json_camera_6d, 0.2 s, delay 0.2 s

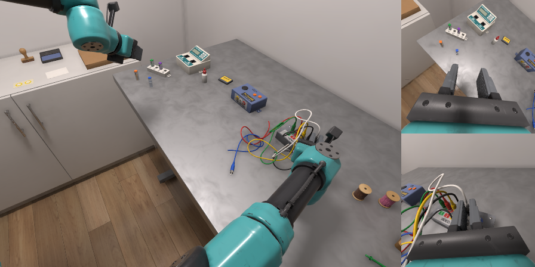R 343 22 675, 48 -51 71, 88 34 -34, 10. L -221 -260 725, 25 -7 96, 95 23 -23, 40. Camera 567, 0 -70 -72
{"right": {"position": [0.343, 0.022, 0.675], "rotation": [0.066, -0.790, -0.609, 0.876, 0.338, -0.343], "gripper": 0.010}, "left": {"position": [-0.221, -0.260, 0.725], "rotation": [0.205, -0.971, -0.124, 0.945, 0.229, -0.233], "gripper": 0.040}}

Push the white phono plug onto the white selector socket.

{"right": {"position": [0.342, 0.035, 0.686], "rotation": [0.077, -0.796, -0.600, 0.876, 0.341, -0.340], "gripper": 0.000}, "left": {"position": [-0.221, -0.260, 0.725], "rotation": [0.205, -0.971, -0.124, 0.945, 0.229, -0.233], "gripper": 0.040}}
